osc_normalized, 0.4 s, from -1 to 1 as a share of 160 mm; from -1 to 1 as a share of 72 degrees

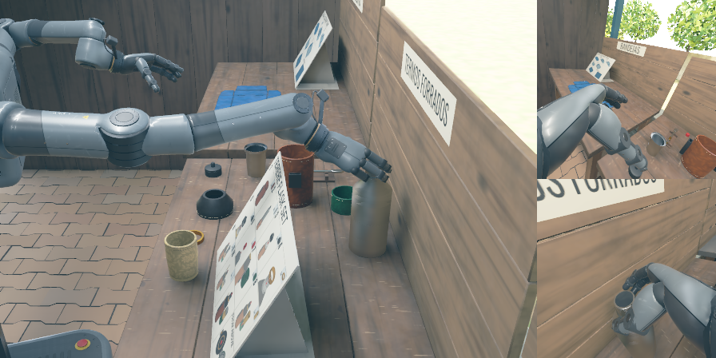R 880 -338 221, 74 20 -64, 26 -97 -1, 57, tips 17 10 124, 27 83 125, 6 84 125, -13 40 67. L 512 241 295, 65 -48 -59, -67 -73 -14, 96, tips 17 13 122, 29 -106 123, 6 -107 125, -18 -107 121. Base. Camera 323 -1299 750, 27 85 -46, 95 -31 -1

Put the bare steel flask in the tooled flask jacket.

[-0.002, 0.001, -0.002, 0.000, 0.000, 0.000, 0.05, 0.005, 0.034, 0.000, -0.002, -0.038, -0.001, 0.000, -0.043, 0.001, 0.000, 0.000, 0.000, 0.000, 0.000, 0.000, 0.000, 0.000, 0.000, -1.00, 0.000, 0.000, 0.000, 0.000, 0.000, 0.000, 0.000, 0.000, 0.000, 0.000, 0.000, 0.000, 0.000, 0.000, 0.000]
